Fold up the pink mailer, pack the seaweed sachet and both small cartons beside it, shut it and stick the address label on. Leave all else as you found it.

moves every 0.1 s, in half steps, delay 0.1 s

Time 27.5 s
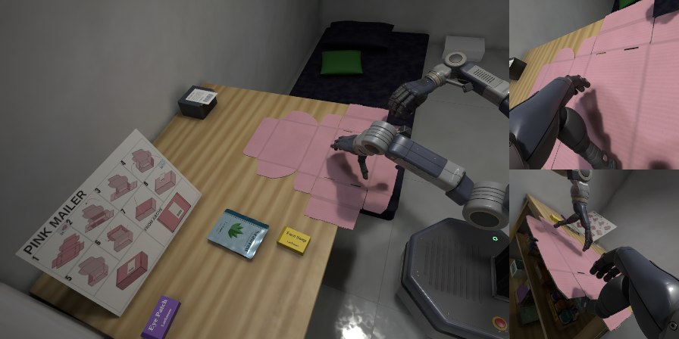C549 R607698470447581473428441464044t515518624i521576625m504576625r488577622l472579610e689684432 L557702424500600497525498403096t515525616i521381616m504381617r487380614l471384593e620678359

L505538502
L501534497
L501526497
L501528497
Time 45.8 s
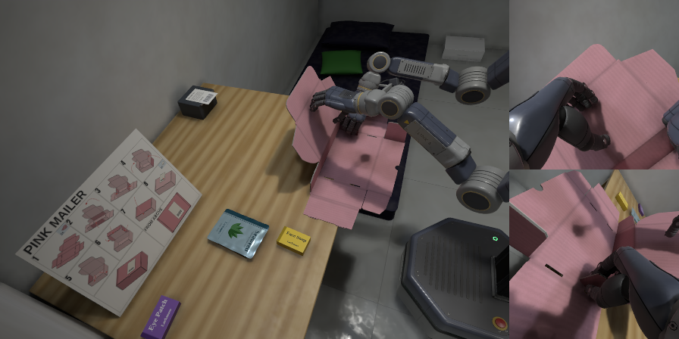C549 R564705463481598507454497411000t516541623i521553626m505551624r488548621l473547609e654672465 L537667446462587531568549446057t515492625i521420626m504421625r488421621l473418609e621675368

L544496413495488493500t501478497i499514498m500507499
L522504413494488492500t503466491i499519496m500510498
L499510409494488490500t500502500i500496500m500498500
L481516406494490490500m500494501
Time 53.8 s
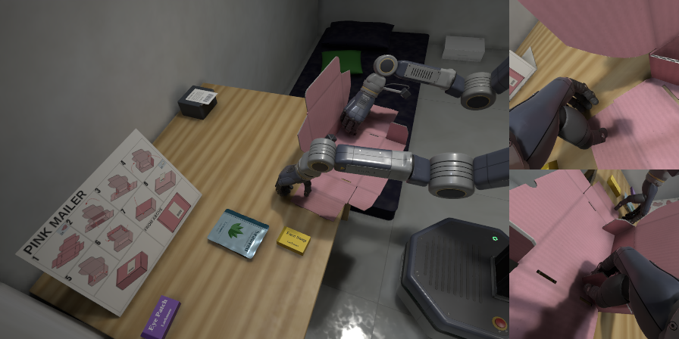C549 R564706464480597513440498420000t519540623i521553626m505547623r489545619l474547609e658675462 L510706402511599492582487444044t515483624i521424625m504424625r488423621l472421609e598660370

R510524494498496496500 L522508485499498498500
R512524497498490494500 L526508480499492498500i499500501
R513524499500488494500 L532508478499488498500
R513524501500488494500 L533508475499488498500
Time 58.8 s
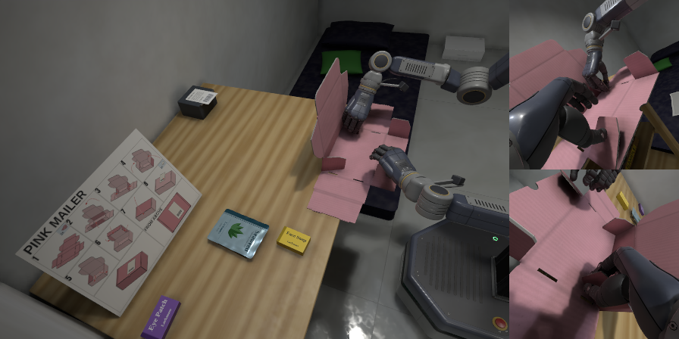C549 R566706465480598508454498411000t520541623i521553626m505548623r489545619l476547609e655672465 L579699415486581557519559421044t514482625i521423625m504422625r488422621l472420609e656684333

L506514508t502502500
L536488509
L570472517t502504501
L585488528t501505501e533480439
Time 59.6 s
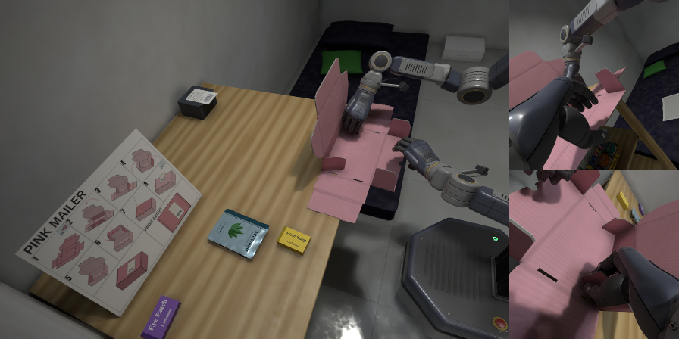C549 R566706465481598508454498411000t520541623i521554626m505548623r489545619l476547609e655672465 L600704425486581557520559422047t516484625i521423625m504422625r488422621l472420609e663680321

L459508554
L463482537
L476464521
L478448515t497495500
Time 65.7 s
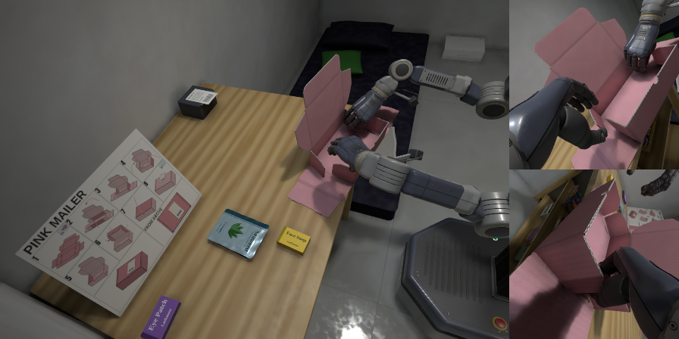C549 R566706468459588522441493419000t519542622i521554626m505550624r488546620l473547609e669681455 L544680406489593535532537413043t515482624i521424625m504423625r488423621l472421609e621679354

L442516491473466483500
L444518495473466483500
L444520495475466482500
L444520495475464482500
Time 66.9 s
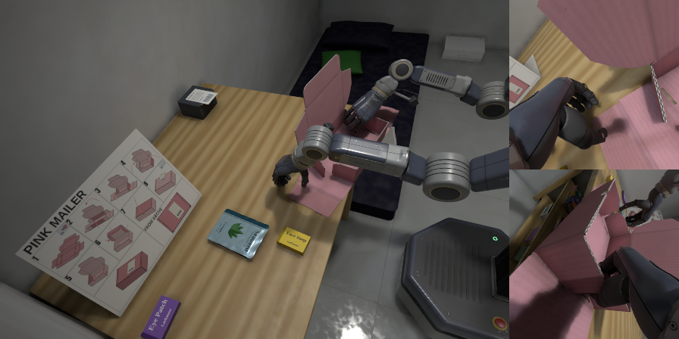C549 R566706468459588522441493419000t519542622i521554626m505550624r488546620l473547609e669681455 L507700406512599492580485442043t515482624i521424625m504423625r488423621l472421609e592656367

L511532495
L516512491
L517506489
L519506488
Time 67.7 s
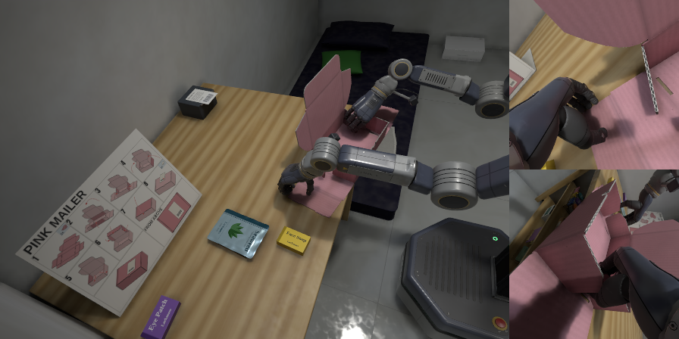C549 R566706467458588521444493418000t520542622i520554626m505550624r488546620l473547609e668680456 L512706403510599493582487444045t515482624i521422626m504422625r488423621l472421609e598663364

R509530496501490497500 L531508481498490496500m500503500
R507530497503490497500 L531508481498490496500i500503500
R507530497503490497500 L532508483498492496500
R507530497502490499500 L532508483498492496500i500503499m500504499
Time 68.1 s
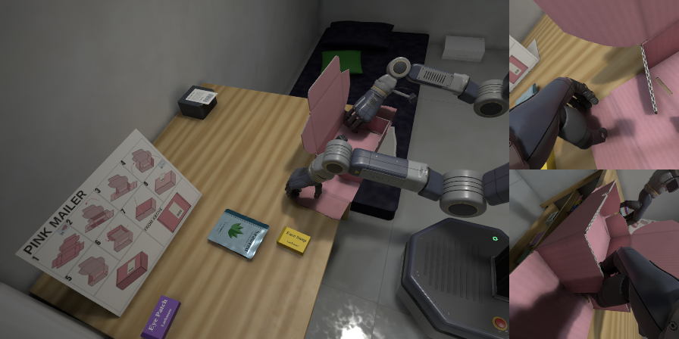C549 R566706467457588518450493414000t520542622i520554626m505550624r488546620l473547609e667680457 L517706398510599494586488451045t515482624i521422626m504422626r488423621l472421609e604669362

R506530500502490499500 L530508483498492496500
R506530500501490497500 L531508485498492496500i500503499
R506530500501492497500 L531506485498490496500
R505530502504492498500 L531506485498492496500m500503500
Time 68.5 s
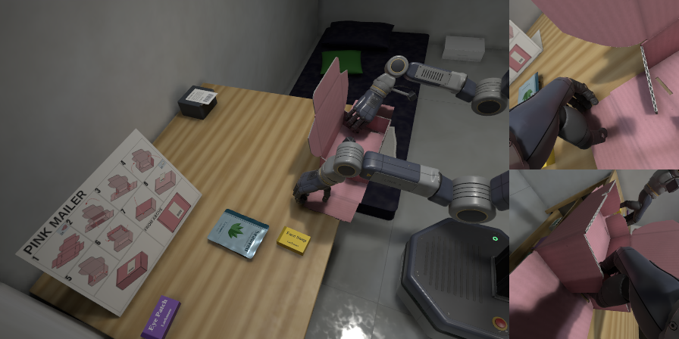C549 R566706466456588514457493410000t520542622i521554626m505550624r488546620l473547609e666679459 L523706395511599494589488457044t515482624i521424625m504423625r488423621l472421609e610673360

R505530502504494498500 L520506492501496497500
hold
L505506502
hold
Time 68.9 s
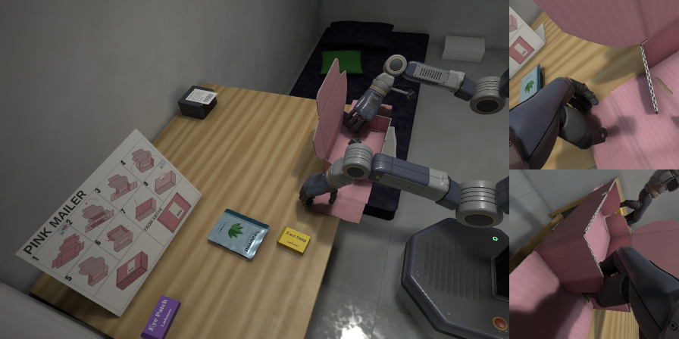C549 R567706466455588513461493408000t520542622i521554626m505550624r488546620l473547609e665679459 L526706392511599495591488461043t515482624i521424625m504424625r488423621l472421609e613675359

L505502502
L503486503m501503500
R504532500500502496500 L502468504499502498500i501501500m501503500
R504534500 L512464508501512502500i500499501
R506536500500500496500 L526474511504522505500m500499500
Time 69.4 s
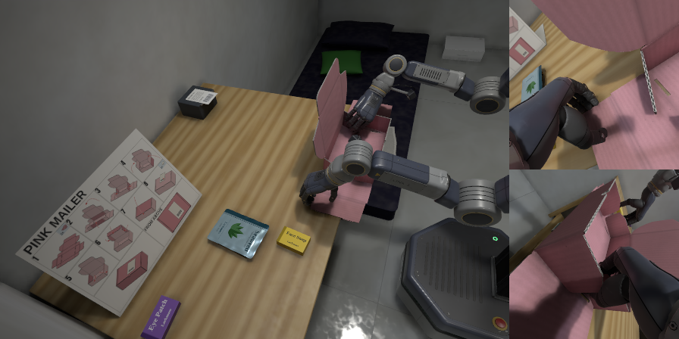C549 R567706466456589513460493409000t520542622i521554626m505550624r488546620l473547609e665678460 L527703393512599495591487460042t515482624i521426625m504426625r488423621l472421609e612674360

L535484511506528508500i500499500m500498500
R506538500500500494500 L538486513506530510500
L540488514506532508500
R508540499501500493500 L540488514506532508500i500499500
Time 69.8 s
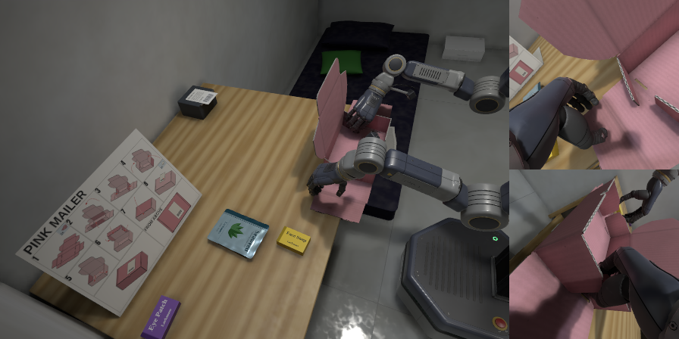C549 R567706466456589512460493409000t520542622i520554626m505550624r488546620l473547609e665678460 L534698395505600497582494443043t515482624i521424625m504424625r488423621l472421609e617677357

L536494520504524505500
L532498526503516501500
L527500534503512501500
L524504538502508499500
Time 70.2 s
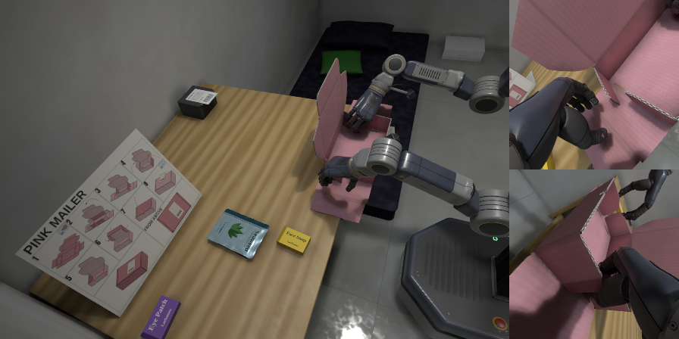C549 R567706466457589512460493409000t519542622i520554626m505550624r488546620l473547609e665678460 L541696399500600499570499429043t515482624i521424625m504424625r488423621l472421609e621679355

L524506538499504498500
L523502529501504502500
L512490486510510509500
L501478439519514514500
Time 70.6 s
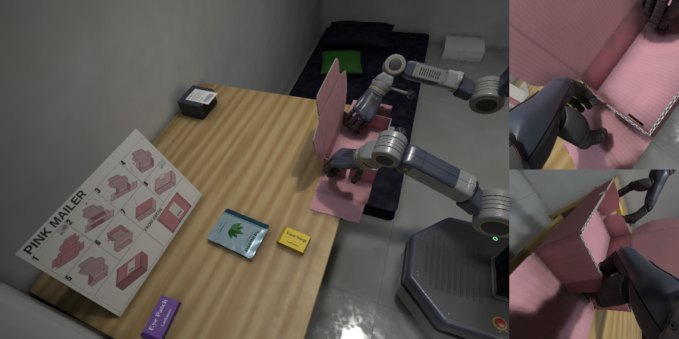C549 R567706466457589512460493409000t519542622i520554626m505550624r488546620l473547609e665678460 L547696406499600500566501425043t515482624i521424625m504424625r488423621l472421609e624680355

L504474420524516516500
L518478428527518517500
L523482434525516518500
L520484440521514515500
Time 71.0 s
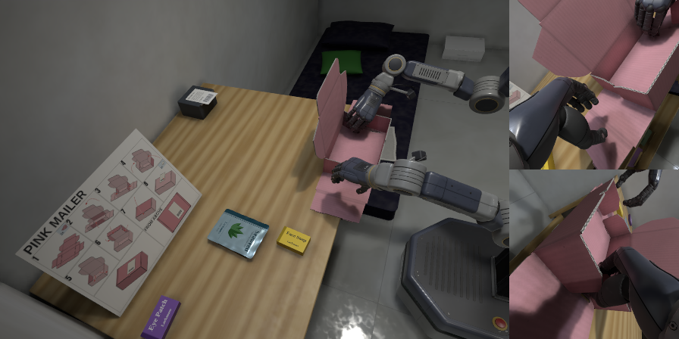C549 R567706466457589512460493409000t519542622i520554626m505550624r488546620l473547609e665678460 L549691392488598519555522419043t515482624i521424625m504424625r488423621l472421609e633683347

L511492465514510507500
L502500490
hold
hold
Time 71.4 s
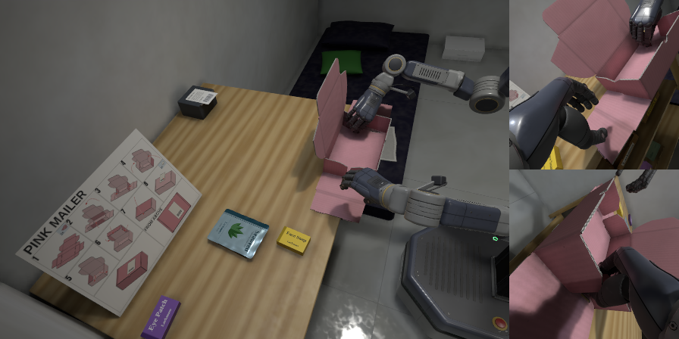C549 R567706466457589512460493409000t519542622i520554626m505550624r488546620l473547609e665678460 L552689384482594530547535419043t515482624i521424625m504424625r488423621l472421609e638684345

L499500503
hold
L501500502
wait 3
L524516469511508506500t500509500i500492500m500491500r500492500l500491500
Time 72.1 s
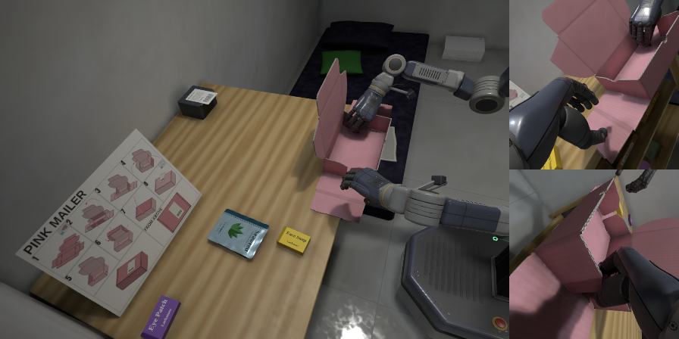C549 R567706466457589512460493409000t519542622i520554626m505550624r488546620l473547609e665678460 L552689384483594530547535419043t515482624i521424625m504424625r488423621l472421609e638684345

L548532433524514512500t500517500i500483500m500483500r500483500l500485498
L556538421529516512500t500524500i500477500m500477500r500478501l500480495
L551540425529516512500t500525497i500479498m500474498r500475498l500483493
L540552436524512512500t501523494i500475491m500476494r500474492l500478486
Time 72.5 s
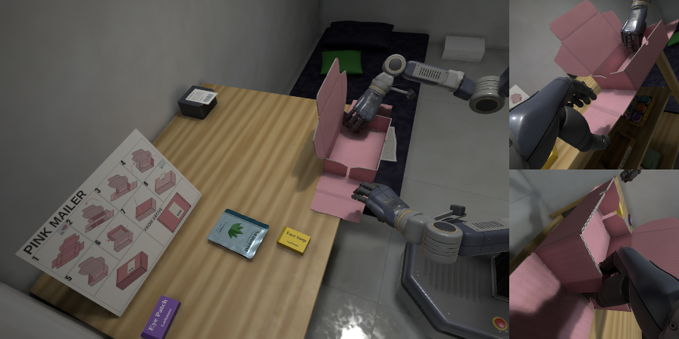C549 R567706466457589512460493409000t519542622i520554626m505550624r488546620l473547609e665678460 L561694373480587545537549421075t515498624i521407626m504408626r488407622l472406607e648685342

L529566451522510511500t501523490i500474485m500474487r500477489l499480485
L512582471518506508500t499523485i499481487m500478485r500481487l497481483
L497596488513502505500t498515489i500486489
L491604495510500504500t498508492r500492493
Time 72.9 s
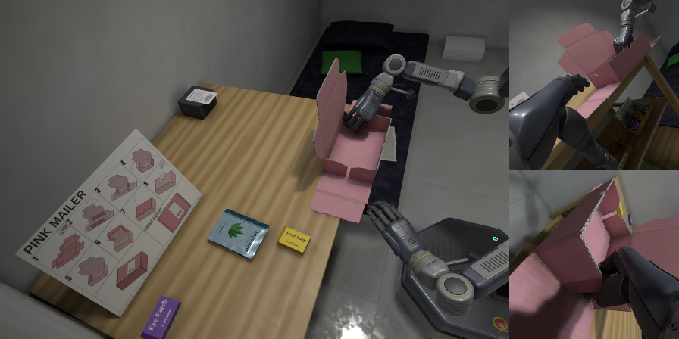C549 R567706466457589512460493409000t519542622i520554626m505550624r488546620l473547609e665678460 L567708362477576561527565429096t515528615i521378613m504376614r487378612l471382592e650684343

L487598499510500502500t501502496r500495496l499496496
L464562513i500498499
L444520521500500500500l499496495
L449484519497502499500
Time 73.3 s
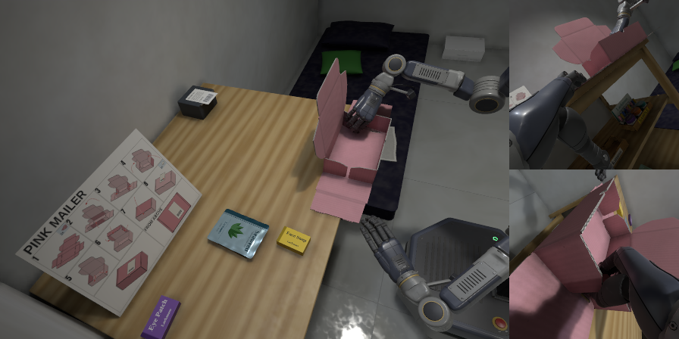C549 R567706466457589512460493409000t519542622i520554626m505550624r488546620l473547609e665678460 L563726363475570567525571434096t515536606i521371607m504370609r488370605l470377586e640684343

L464458513497506499500
L478440514496512500500m499498499
L484432520493518499500
L485432526489524500500e463492509
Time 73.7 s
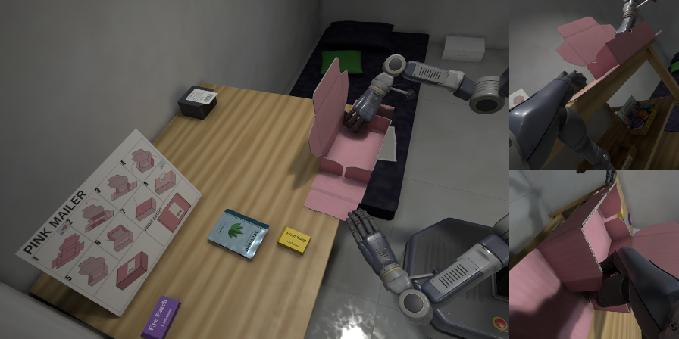C549 R566706467457589513459493409000t520542622i520554626m505549624r489545619l473547609e665678460 L554718366478571567521571432096t516536606i521370607m504370609r488369604l469375583e633684344

L483436531488528503500
L480442536486528508500
L477446540486526512500
L477452544485522517500
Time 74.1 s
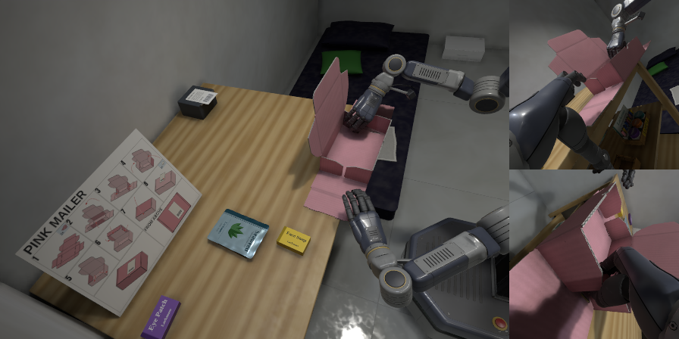C549 R566706467457589513459493409000t520542622i520554626m505549624r489545619l473547609e665678460 L551704372489577563505564423096t516536606i521370607m504369608r488369604l469375583e624681345

L479460548486520519500
L479464550487520521500
L481466547487518521500
L488478529492510512500
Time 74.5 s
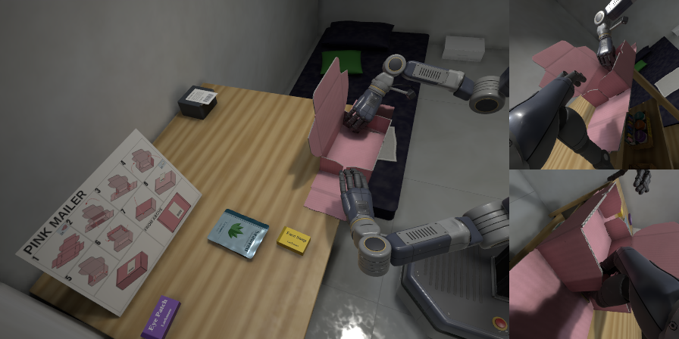C549 R566706467457589513459493409000t520542622i520554626m505549624r489545619l473547609e665678460 L546695382488582556483554418096t516536606i521370607m504369608r488369604l469375583e616678347

hold
hold
hold
hold
L493490520496508502500t500497504i500505504m500504504r500504504l501503504
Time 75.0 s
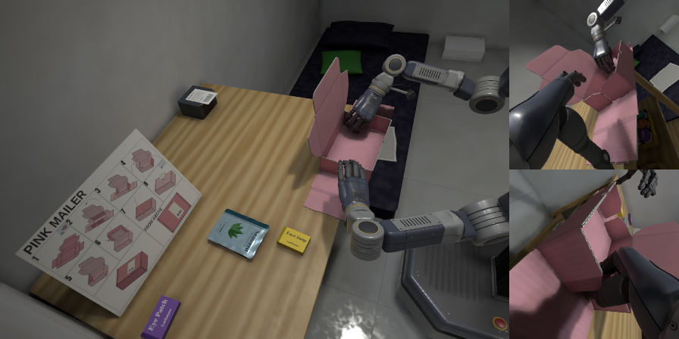C549 R566706467457589513459493409000t520542622i520554626m505549624r489545619l473547609e665678460 L544692385486583554477550417096t516536606i521370607m504369608r488369604l469375583e614677348

L486478538493516503500t500489510i500513510m500512510r500512510l503510511
L483474544491516504500t500489509i500513510m500512510r500512510
L483476542489516505500t500490507i500512509m500513509r500513509l502511510
L483474542489516505500t500493504i500512508m500513508r500513508l500511509
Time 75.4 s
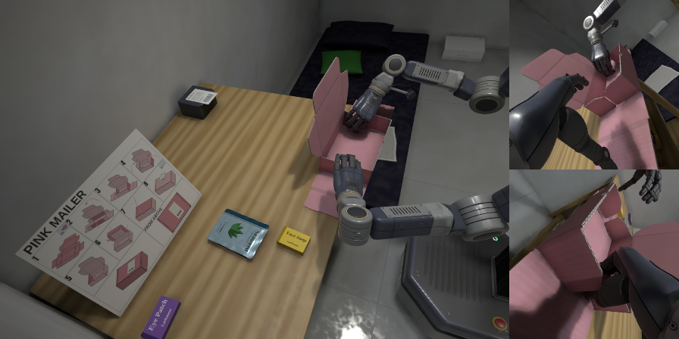C549 R566706467457589513459493409000t520542622i520554626m505549624r489545619l473547609e665678460 L542689391489585551468546417096t515528614i521380615m504379616r488378613l472382592e608674350

L485476543490516502500i500512507m500513507r500513507l500511508
L491480545490514502500t500496502i500515505m500512504r500512504l500510507
L494484548491510504500t500496503i500514503m500512502r500512502l500510506
L495486550492506506500t500494504m500512500r500513500
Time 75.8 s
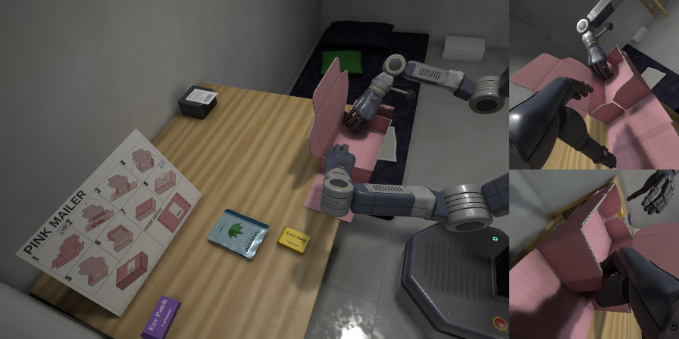C549 R566706467457589513459493409000t520542622i520554626m505549624r489545619l473547609e665678460 L539684400493589545457538418096t515520618i521395624m504394625r488394621l472395602e600668353

L497490551490506506500t500492504i500512500m500512500r500512500l500507504
L501500549489506505500t500488504i500511500m500512500r500512500l501510504
L503510549489504505500t500487502i500511500m500511500r500506500l501510503
L506520545492502506500i500504500m500505500r500505500l500508502
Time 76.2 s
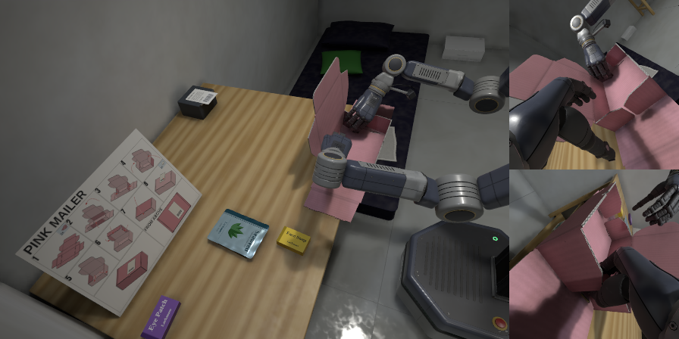C549 R566706467457589513459493409000t520542622i520554626m505549624r489545619l473547609e665678460 L539682411492592538451530418086t515511623i521411626m504409625r488409621l472406607e597664358

L506526541493500505500t499487500i500503500m500504500r500504500
L507534532496500502500t500487500i500501500
L507542523500502500500t500495501i500503500
L507546512507502497500t501484500i500509499m500505499
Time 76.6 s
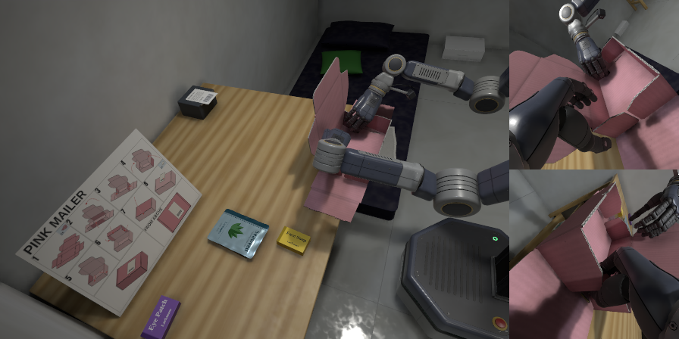C549 R566706467457589513459493409000t520542622i520554626m505549624r489545619l473547609e665678460 L540687420489594534450524417064t515496624i521416626m504416625r488415621l472414609e598664361

L504546505511502495500t500498500i500501500m500501500
L501528502507502497500t500485499i500505500m500503500
Lt499504499i500495500m500497500
L500500500t500503500i500496500
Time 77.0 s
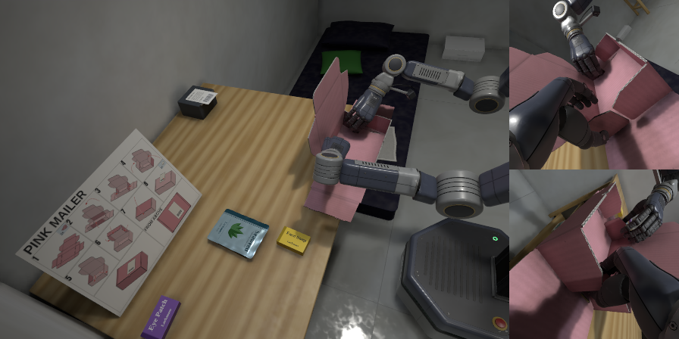C549 R566706467457589513459493409000t520542622i520554626m505549624r489545619l473547609e665678460 L541696421492592539449530419051t515486625i521421625m504419625r488416622l472414609e599665360

Lt500507500
hold
hold
L499520492
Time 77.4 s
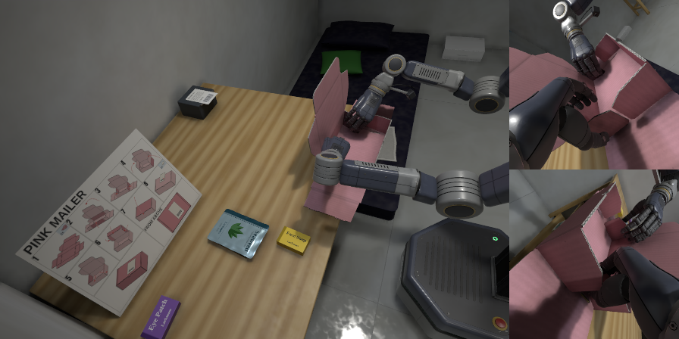C549 R566706467457589513459493409000t520542622i520554626m505549624r489545619l473547609e665678460 L541696421492592539449530419058t515489624i521417625m504416625r488416622l472414609e599665360

L499536483
L501536487
L500528494
L499522498
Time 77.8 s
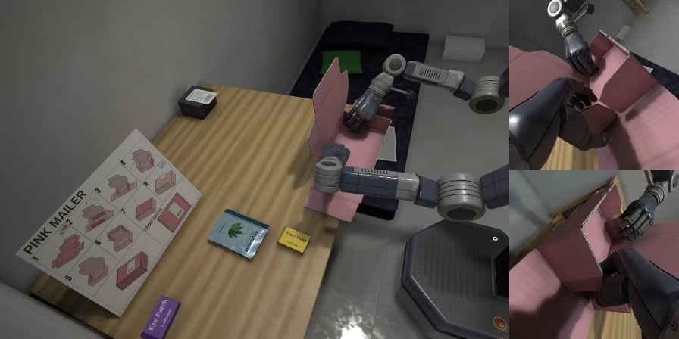C549 R566706467457589513459493409000t520542622i520554626m505549624r489545619l473547609e665678460 L541702419493592539449530419058t515490624i521417625m504416625r488416622l472414609e600666359

L502518499
L510518498499496498500
R507540497500498494500 L517516495499490498500
L523514493499488498500
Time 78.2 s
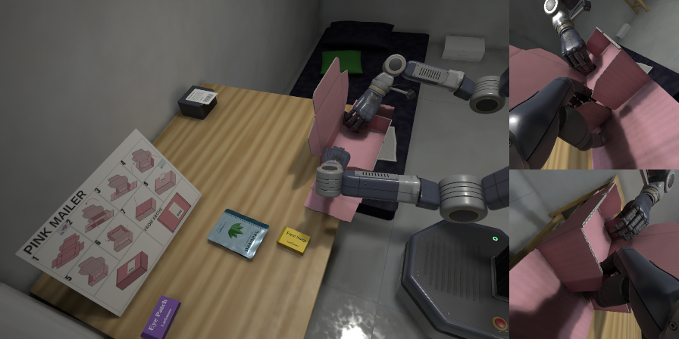C549 R567706467457589513459493409000t520542622i520554626m505549624r489545619l473547609e665678460 L541704418491592539450529418056t512488624i521417625m504416625r488416622l472414609e601668358

L527512491501490497500t507503501
L527512491501490497500t509504501
L525510492500490496500t511504501
L517510495500494496500t512505501
